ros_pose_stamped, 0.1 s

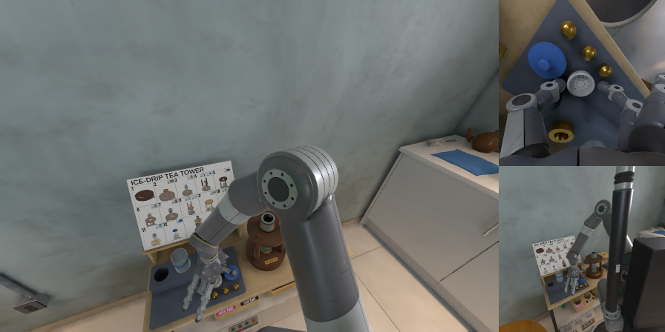R 317 340 32, -2 1 -100, -93 37 3, 60, tips 0 -43 176, 30 125 157, 0 40 178, -30 125 157. Base. Camera 27 167 811, 81 9 -58, 12 -99 0
pose: {position: {x: 0.3170, y: 0.3398, z: 0.0322}, orientation: {x: 0.559, y: -0.829, z: -0.011, w: 0.008}}
gripper: {position: 0.0598}
thumb: {thumb_x: 0.0000, thumb_y: -0.0429, thumb_z: 0.1757}
index: {index_x: 0.0303, index_y: 0.1248, index_z: 0.1568}
middle: {middle_x: 0.0000, middle_y: 0.0402, middle_z: 0.1781}
ring: {ring_x: -0.0303, ring_y: 0.1247, ring_z: 0.1569}
base: {forward: 0.0000, left: 0.0000, turn_left: 0.000}

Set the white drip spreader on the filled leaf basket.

pose: {position: {x: 0.3170, y: 0.3400, z: 0.0313}, orientation: {x: 0.560, y: -0.829, z: -0.011, w: 0.008}}
gripper: {position: 0.0543}
thumb: {thumb_x: 0.0000, thumb_y: -0.0388, thumb_z: 0.1756}
index: {index_x: 0.0303, index_y: 0.1246, index_z: 0.1570}
middle: {middle_x: 0.0000, middle_y: 0.0362, middle_z: 0.1781}
ring: {ring_x: -0.0303, ring_y: 0.1246, ring_z: 0.1570}
base: {forward: -0.0001, left: 0.0000, turn_left: 0.001}
